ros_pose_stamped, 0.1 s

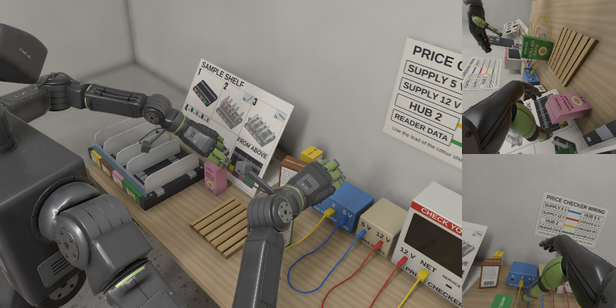R 482 -370 262, 64 26 -73, 76 -35 54, 96, tips 15 -12 123, 21 106 124, 4 106 125, -13 107 122, -28 104 102. L 554 -33 130, 63 -9 -77, 14 99 0, 71, tips 15 -4 124, 24 -89 126, 6 -90 126, -10 -40 66, -22 -39 59. Base. Camera -190 -676 887, 63 49 -61, 62 -79 0
right_pose: {position: {x: 0.4821, y: -0.3696, z: 0.2622}, orientation: {x: 0.741, y: 0.560, z: 0.358, w: 0.094}}
right_gripper: {position: 0.0960}
right_thumb: {thumb_x: 0.0150, thumb_y: -0.0120, thumb_z: 0.1231}
right_index: {index_x: 0.0211, index_y: 0.1057, index_z: 0.1242}
right_middle: {middle_x: 0.0040, middle_y: 0.1062, middle_z: 0.1253}
right_ring: {ring_x: -0.0125, ring_y: 0.1067, ring_z: 0.1216}
right_little: {little_x: -0.0282, little_y: 0.1044, little_z: 0.1022}
left_pose: {position: {x: 0.5543, y: -0.0333, z: 0.1295}, orientation: {x: 0.067, y: 0.939, z: -0.025, w: 0.335}}
left_gripper: {position: 0.0711}
left_thumb: {thumb_x: 0.0147, thumb_y: -0.0035, thumb_z: 0.1244}
left_index: {index_x: 0.0238, index_y: -0.0893, index_z: 0.1257}
left_middle: {middle_x: 0.0063, middle_y: -0.0899, middle_z: 0.1256}
left_ring: {ring_x: -0.0096, ring_y: -0.0404, ring_z: 0.0656}
left_little: {little_x: -0.0216, little_y: -0.0394, little_z: 0.0592}
base: {forward: 0.0000, left: 0.0000, turn_left: 0.000}

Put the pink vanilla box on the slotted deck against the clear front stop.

right_pose: {position: {x: 0.4821, y: -0.3696, z: 0.2622}, orientation: {x: 0.741, y: 0.560, z: 0.359, w: 0.094}}
right_thumb: {thumb_x: 0.0149, thumb_y: -0.0119, thumb_z: 0.1231}
right_ring: {ring_x: -0.0126, ring_y: 0.1067, ring_z: 0.1216}
left_pose: {position: {x: 0.5541, y: -0.0327, z: 0.1264}, orientation: {x: 0.067, y: 0.939, z: -0.025, w: 0.335}}
left_thumb: {thumb_x: 0.0148, thumb_y: -0.0035, thumb_z: 0.1243}
left_index: {index_x: 0.0237, index_y: -0.0894, index_z: 0.1255}
left_middle: {middle_x: 0.0062, middle_y: -0.0892, middle_z: 0.1256}
left_ring: {ring_x: -0.0096, ring_y: -0.0404, ring_z: 0.0654}
left_little: {little_x: -0.0214, little_y: -0.0392, little_z: 0.0587}
